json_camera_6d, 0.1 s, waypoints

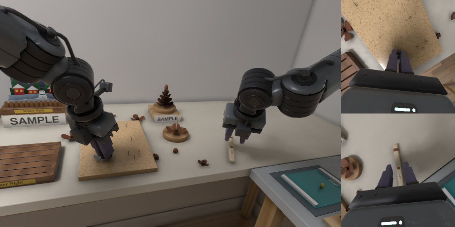R 187 66 632, 2 56 83, 98 17 -14, 32. L -164 91 542, 6 72 69, 91 25 -34, 12. Base. Camera 354, 10 -91 -41
{"right": {"position": [0.187, 0.066, 0.632], "rotation": [0.221, -0.808, 0.546, 0.975, 0.169, -0.144], "gripper": 0.032}, "left": {"position": [-0.164, 0.091, 0.542], "rotation": [0.414, -0.649, 0.638, 0.908, 0.247, -0.339], "gripper": 0.012}, "base": [0.000, 0.000, 0.000]}

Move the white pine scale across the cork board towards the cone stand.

{"right": {"position": [0.187, 0.066, 0.632], "rotation": [0.221, -0.808, 0.546, 0.975, 0.169, -0.144], "gripper": 0.032}, "left": {"position": [-0.162, 0.084, 0.539], "rotation": [0.412, -0.654, 0.634, 0.909, 0.250, -0.334], "gripper": 0.010}, "base": [0.000, 0.000, -0.001]}
